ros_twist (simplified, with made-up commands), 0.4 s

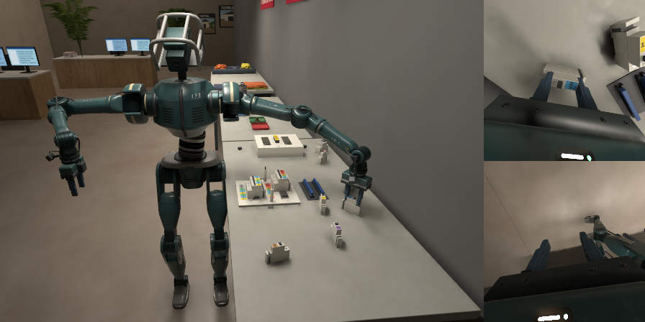R 330 -413 145, -1 -1 -100, -100 0 1, 58. L 366 710 59, 0 0 -100, -77 -64 0, 43. Base. Camera 1430 165 752, -91 6 -42, 7 100 0

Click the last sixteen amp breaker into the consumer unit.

right_twist: {linear: {x: 0.000, y: 0.000, z: 0.000}, angular: {x: 0.00, y: 0.00, z: 0.00}}
right_gripper: {position: 0.058}
left_twist: {linear: {x: -0.008, y: -0.014, z: 0.112}, angular: {x: 0.00, y: 0.01, z: -0.11}}
left_gripper: {position: 0.032}
cmd_vel: {linear: {x: 0.000, y: 0.000}, angular: {z: 0.000}}
